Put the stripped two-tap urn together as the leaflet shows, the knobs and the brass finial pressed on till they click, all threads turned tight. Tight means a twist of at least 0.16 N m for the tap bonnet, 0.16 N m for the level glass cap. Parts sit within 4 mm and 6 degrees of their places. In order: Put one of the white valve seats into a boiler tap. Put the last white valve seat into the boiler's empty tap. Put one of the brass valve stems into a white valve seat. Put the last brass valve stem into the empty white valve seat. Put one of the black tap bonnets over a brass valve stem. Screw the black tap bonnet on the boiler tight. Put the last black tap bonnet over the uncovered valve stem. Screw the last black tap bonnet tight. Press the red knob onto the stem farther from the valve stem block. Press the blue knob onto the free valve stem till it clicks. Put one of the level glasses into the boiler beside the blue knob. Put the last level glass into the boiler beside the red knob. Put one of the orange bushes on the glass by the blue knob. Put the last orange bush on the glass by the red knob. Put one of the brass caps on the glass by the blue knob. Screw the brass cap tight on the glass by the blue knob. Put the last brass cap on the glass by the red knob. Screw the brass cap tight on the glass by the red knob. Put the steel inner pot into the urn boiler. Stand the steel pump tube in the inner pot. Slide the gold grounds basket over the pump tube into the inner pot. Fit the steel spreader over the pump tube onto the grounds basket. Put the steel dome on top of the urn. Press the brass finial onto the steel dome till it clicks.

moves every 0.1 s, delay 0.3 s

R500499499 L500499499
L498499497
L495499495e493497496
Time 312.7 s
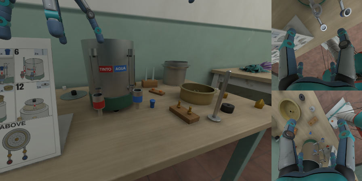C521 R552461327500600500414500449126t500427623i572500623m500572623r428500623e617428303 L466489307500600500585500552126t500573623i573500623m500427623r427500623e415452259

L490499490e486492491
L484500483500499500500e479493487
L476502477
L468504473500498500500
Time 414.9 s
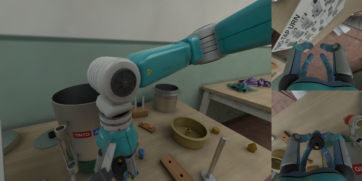C521 R493564292500600500441500581034t500477623i524500622m500524623r476500623e553496330 L390516242500600500590500543030t500522623i522500623m500478623r478500623e370466172

R500497499500546500500
R500498499500547500500
R501497499500547500500
R500497499500547500500
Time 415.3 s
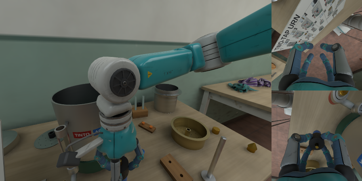C521 R493564292501600500508500600034t500476623i524500622m500524623r476500623e555502328 L390516242500600500590500543030t500522623i522500623m500478623r478500623e370466172

R500497499500546499500
R500497499500544499500
R500497499501537500500
R500497499501528500500
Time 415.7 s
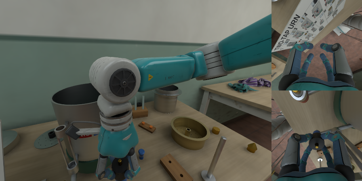C521 R493564292500600500571500570034t500477623i524500622m500524623r476500623e557508326 L390516242500600500590500543030t500522623i522500623m500478623r478500623e370466172

R500497499500521500500
R500497499500516500500
R500497499500509500500
hold
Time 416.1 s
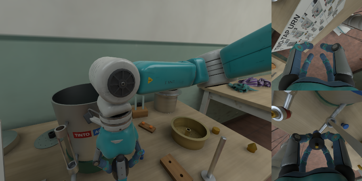C521 R493564292500600500598500521034t500477623i524500622m500524623r476500623e558513324 L390516242500600500590500543030t500522623i522500623m500478623r478500623e370466172

hold
Rt500509496i487500495m500485494r514500494
Rt500503499i496500499m500496499r504500499
Rt500499500i501500500m500501500r499500500
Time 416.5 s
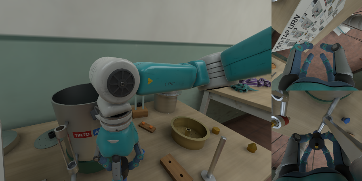C521 R493564292500600500600500506034t500476623i524500622m500524623r476500623e558514323 L390516242500600500590500543030t500522623i522500623m500478623r478500623e370466172

Rt500498500i502500500m500502500r498500500
Rt500497500i503500500m500503500r497500500
Rt500497500
R501499500
Rr499500500
R501499500500498500500t500499500i501500500r499500500
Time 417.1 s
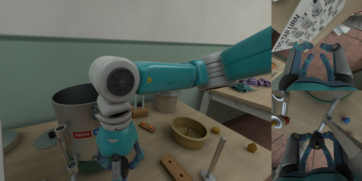C521 R493564292500600500600500506040t500474623i527500623m500527624r474500623e558514324 L390516242500600500590500543030t500522623i522500623m500478623r478500623e370466172

R501499499500493500500m500501500r499500500
R501499499500485500500i501500500
R500499500500472500500
R500498500500461500500
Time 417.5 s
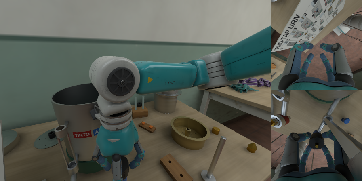C521 R493564293500600500600500509044t500472623i528500623m500528624r472500623e558514324 L390516242500600500590500543030t500522623i522500623m500478623r478500623e370466172

R500499500500451500500i501500500
R500499499500445501500
R500499499500443501500
R501499499500442500500
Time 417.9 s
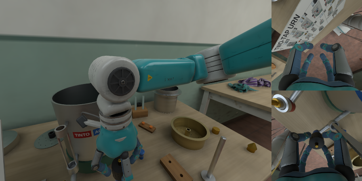C521 R494564292501600500584499554045t500471623i528500623m500529624r471500623e557510326 L390516242500600500590500543030t500522623i522500623m500478623r478500623e370466172

R501498499500442500500
R500498500500443500500
R500499500500442500500
R501499500500443500500
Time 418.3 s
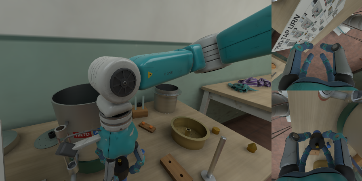C521 R493564292500600500513500599045t500471623i529500623m500529624r471500623e555502328 L390516242500600500590500543030t500522623i522500623m500478623r478500623e370466172

R501499500499443500500
R500499499499443500500
R500499499500442500500
R500498499500445501500
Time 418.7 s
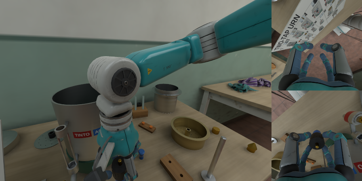C521 R493564293500600500432500574045t500471623i529500623m500529624r471500623e553495330 L390516242500600500590500543030t500522623i522500623m500478623r478500623e370466172

R500498499500458500500
R501499500500472500500
R501499500500482500500
R501498500500489500500
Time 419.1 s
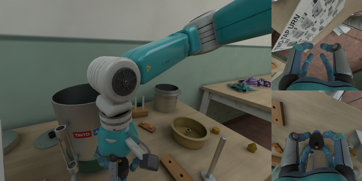C521 R493564292500600500400500500045t500471623i529500623m500529624r471500623e550489331 L390516242500600500590500543030t500522623i522500623m500478623r478500623e370466172

R500498499500495500500r499500500
hold
hold
R500499500t500501500i499500500m500498500r501500500
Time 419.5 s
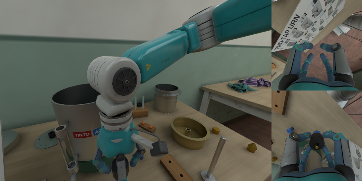C521 R494564292500600500403500476045t500471623i529500623m500529624r472500623e549486331 L390516242500600500590500543030t500522623i522500623m500478623r478500623e370466172

Rt500505500i495500500m500494500r505500500
Rr505500500
Rt500505500i495500500m500494499r505500500
Rt500501500i495500500m500498499r501500500
Rt500504499i495500499m500493498r506500498
Rt500509496i488500495m500485494r514500494
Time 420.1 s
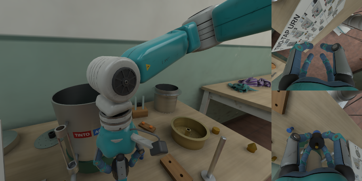C521 R493564293500600500403500475037t500475623i525500623m500525624r475500624e549486331 L390516242500600500590500543030t500522623i522500623m500478623r478500623e370466172

Rt500513494i483500492m500480491r519500491
Rt500510496i486500494m500484493r515500494
hold
hold
R500498499500507500500
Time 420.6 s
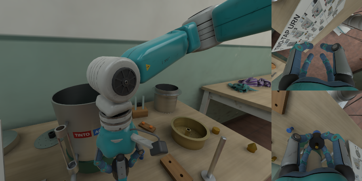C521 R493564292501600500403500475034t500477623i524500623m500524623r476500623e549486331 L390516242500600500590500543030t500522623i522500623m500478623r478500623e370466172

R500498499500518500500
R501498499500529500500
R501498499501539500500
R500498499501544500500
R500498500500546500500
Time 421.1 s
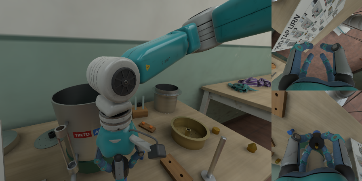C521 R493564292501600500400500494034t500476623i524500623m500524623r476500623e550488331 L390516242500600500590500543030t500522623i522500623m500478623r478500623e370466172

R500498500500547500500
R501498500500547500500
R500498499500547500500
R500498499500547500500
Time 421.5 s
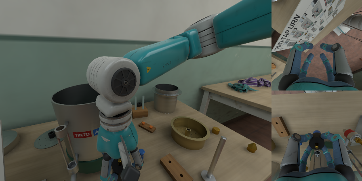C521 R493564292500600500413500550034t500476623i524500623m500524623r476500623e551492330 L390516242500600500590500543030t500522623i522500623m500478623r478500623e370466172

R501498499500546500500
R500498499500546500500
R500498499500547499500
R501498499500547500500
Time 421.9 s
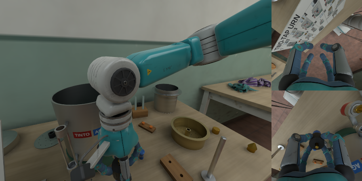C521 R493564292500600500467500595034t500476623i524500623m500524623r476500623e553497330 L390516242500600500590500543030t500522623i522500623m500478623r478500623e370466172

R500498499501547500500
R500498499500547499500
R500498499500547500500
R500498499500545500500t500510496i486500494m499484494r515500494
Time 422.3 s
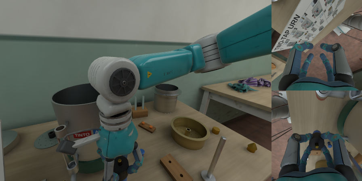C521 R493564292500600500545500589034t500476623i524500623m500524623r476500623e556504328 L390516242500600500590500543030t500522623i522500623m500478623r478500623e370466172

R501497499500540500500m499484494
R500497499500531500500m499484494
R500498499500523500500i487500494m499485494r514500494
R500497499500517500500
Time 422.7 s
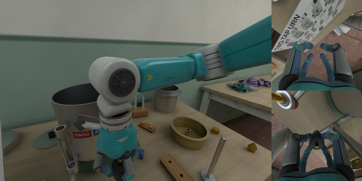C521 R493564292500600500588500547034t500476623i524500623m500524623r476500623e557508326 L390516242500600500590500543030t500522623i522500623m500478623r478500623e370466172

R500497499500511500500
hold
hold
Rt500508497i489500496m499487495r512500496
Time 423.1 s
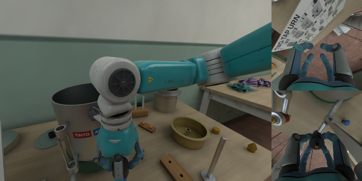C521 R493564292500600500599500510034t500476623i524500623m500524623r476500623e558512324 L390516242500600500590500543030t500522623i522500623m500478623r478500623e370466172

Rt500503498i495500498m500494498r505500498
Rt500499500i501500500m500501500r499500500
Rt500498500i502500500m500502500r498500500
Rt500497500i503500500m500503500r497500500
Rt500496500i503500500m500503500r497500500
Rt500497500
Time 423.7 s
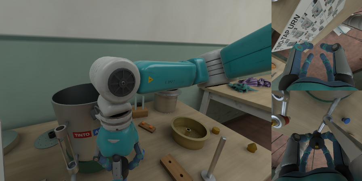C521 R493564292500600500600500507036t500475623i525500623m500525624r475500623e558512324 L390516242500600500590500543030t500522623i522500623m500478623r478500623e370466172

hold
Rm500501499
R501499500500495500500
R501499500500487500500
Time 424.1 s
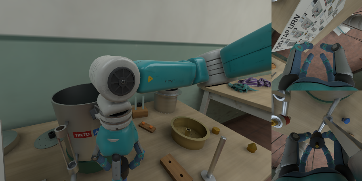C521 R493564292500600500600500507044t500471623i528500623m500529624r472500623e558512324 L390516242500600500590500543030t500522623i522500623m500478623r478500623e370466172

R501499499501476500500
R500499500501464500500i501500500
R500499500500454500500
R500499500500447500500
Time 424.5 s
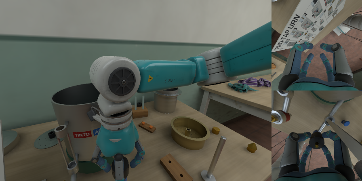C521 R494564292500600500596500527045t500471623i528500623m500529623r471500623e557510325 L390516242500600500590500543030t500522623i522500623m500478623r478500623e370466172

R500498500500443500500
R501499499500442500500
R501499499499442500500
R500498499499443500500
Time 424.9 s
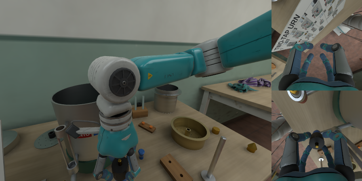C521 R493564293500600500559500581045t500471623i529500623m500529623r471500623e556505327 L390516242500600500590500543030t500522623i522500623m500478623r478500623e370466172

R500498500500442500500
R501499500500443501500
R501499500500442500500
R500499500500442500500
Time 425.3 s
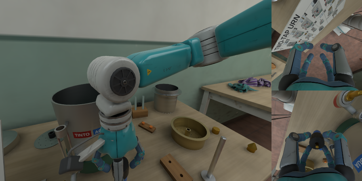C521 R493564292501600500475500597045t500471623i529500623m500529623r471500623e553497330 L390516242500600500590500543030t500522623i522500623m500478623r478500623e370466172

R499499499499443500500
R500498499500443500500
R501498499500453500500
R501499499500467500500
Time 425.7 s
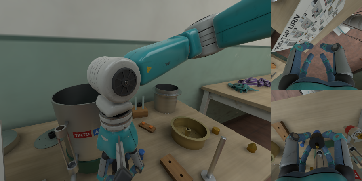C521 R493564292500600500410500543045t500471623i529500623m500529623r471500623e551491331 L390516242500600500590500543030t500522623i522500623m500478623r478500623e370466172

R500499500500478500500
R500499500500486500500
R500499500500492500500
Rr499500500
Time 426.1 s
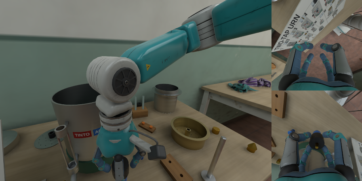C521 R494564292501600500402501481045t500471623i529500623m500529623r471500623e549486331 L390516242500600500590500543030t500522623i522500623m500478623r478500623e370466172

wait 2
Rt500505500i495500500m500495500r506500500
hold
Rt500505500i495500500r506500500
Rt500501500i495500500m500495500
